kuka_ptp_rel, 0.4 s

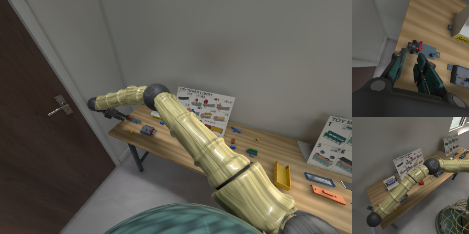R joints 99 -14 55 50 90 78 103, 939 198 75, 38 -39 -84, -64 -76 6, 28. Torso joints 618. Base. Head -16 40. Camera 132 -24 676, 74 -21 -64, -27 -96 0

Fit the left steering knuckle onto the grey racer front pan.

PTP_REL {A1 -0.62, A2 0.06, A3 -0.41, A4 -0.41, A5 -0.43, A6 -0.55, A7 -0.01}
